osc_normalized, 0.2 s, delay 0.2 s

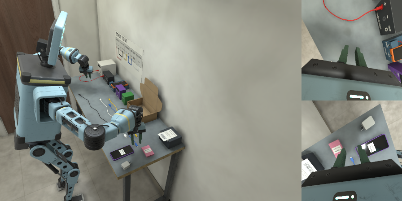R 421 -501 966, -7 -26 -96, -96 27 0, 36. L 410 397 983, 20 29 -94, 84 -54 1, 22. Base. Camera -29 -1261 1907, 47 67 -57, 85 -53 7

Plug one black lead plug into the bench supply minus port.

[0.000, 0.000, 0.000, 0.000, 0.000, 0.000, 0.34, -0.197, -0.135, -0.116, -0.008, -0.005, 0.324, 0.60, 0.000, 0.000, 0.000]
